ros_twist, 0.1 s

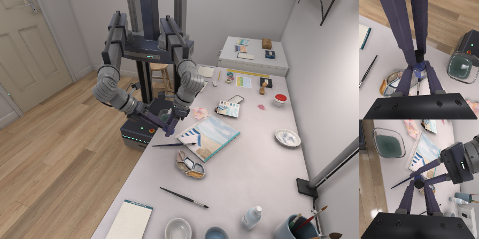R 691 383 887, -34 58 -74, 23 82 53, 24. L 676 407 847, 20 -35 -92, -87 -50 0, 31. Camera 1134 611 1363, -70 -23 -67, -32 95 1

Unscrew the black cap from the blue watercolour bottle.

right_twist: {linear: {x: 0.000, y: 0.000, z: 0.000}, angular: {x: 0.64, y: -1.12, z: 1.43}}
right_gripper: {position: 0.000}
left_twist: {linear: {x: 0.000, y: 0.000, z: 0.000}, angular: {x: 0.00, y: 0.00, z: 0.00}}
left_gripper: {position: 0.000}
